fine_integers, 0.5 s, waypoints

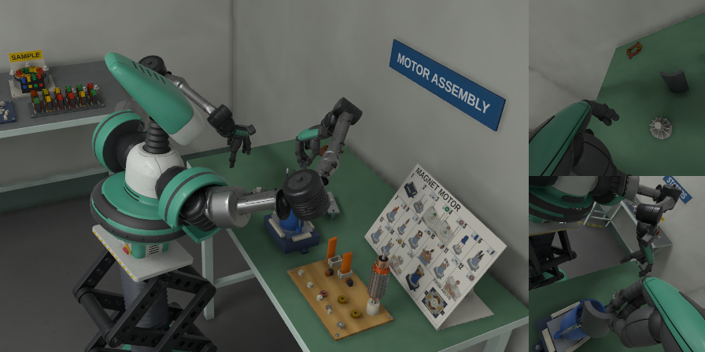R 438 -199 291, 2 0 -100, -30 95 0, 0, tips 15 45 122, 26 58 127, 5 42 120, -10 43 55, -22 42 51. L 410 102 170, 0 1 -100, -91 -43 0, 88, tips 15 5 125, 24 -98 126, 6 -99 125, -10 -40 66, -22 -39 59. Base. Camera -577 -1223 1161, 54 65 -54, 78 -62 3
43750,-19921,29077,-4768,30862,-22,0,1531,4544,12220,2640,5844,12661,518,4240,11990,-987,4308,5537,-2187,4153,5087,40996,10220,16995,-26490,16822,109,8816,1544,451,12472,2356,-9842,12563,588,-9888,12519,-1008,-3990,6576,-2153,-3926,5934,0,0,0

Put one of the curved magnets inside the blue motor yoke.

43594,-19822,27351,-5041,30865,-44,0,2031,7543,10620,1640,2443,10761,410,3384,11399,-997,4328,5496,-2153,4152,5097,41002,10213,16996,-26491,16821,110,8834,1544,532,12479,2364,-9883,12554,589,-9869,12519,-1010,-3994,6592,-2157,-3949,5961,-2,1,-2
